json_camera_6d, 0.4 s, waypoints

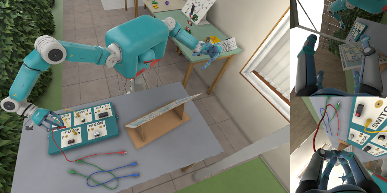R -423 147 721, 74 56 38, 31 -78 55, 3, tips 0 -10 120, 3 0 121, 0 6 123, -14 0 121. L 333 -230 831, -87 42 -26, -43 -40 81, 126, tips 0 73 123, 73 0 123, 0 -73 123, -73 0 123. Base. Camera 880, 3 -60 -80
{"right": {"position": [-0.423, 0.147, 0.721], "rotation": [-0.602, 0.287, 0.745, 0.310, -0.777, 0.549], "gripper": 0.003, "thumb": [0.000, -0.010, 0.120], "index": [0.003, 0.000, 0.121], "middle": [0.000, 0.006, 0.123], "ring": [-0.014, 0.000, 0.121]}, "left": {"position": [0.333, -0.230, 0.831], "rotation": [-0.237, -0.814, -0.530, -0.432, -0.401, 0.808], "gripper": 0.126, "thumb": [0.000, 0.073, 0.123], "index": [0.073, 0.000, 0.123], "middle": [0.000, -0.073, 0.123], "ring": [-0.073, 0.000, 0.123]}, "base": [0.000, 0.000, 0.000]}

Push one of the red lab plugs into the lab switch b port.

{"right": {"position": [-0.484, 0.165, 0.771], "rotation": [-0.861, 0.394, 0.321, 0.158, -0.392, 0.906], "gripper": 0.000, "thumb": [0.000, 0.001, 0.113], "index": [-0.019, 0.000, 0.103], "middle": [0.000, -0.018, 0.103], "ring": [0.008, 0.000, 0.107]}, "left": {"position": [0.333, -0.230, 0.831], "rotation": [-0.237, -0.814, -0.530, -0.433, -0.400, 0.808], "gripper": 0.126, "thumb": [0.000, 0.073, 0.123], "index": [0.073, 0.000, 0.123], "middle": [0.000, -0.073, 0.123], "ring": [-0.073, 0.000, 0.123]}, "base": [0.000, 0.000, -0.001]}
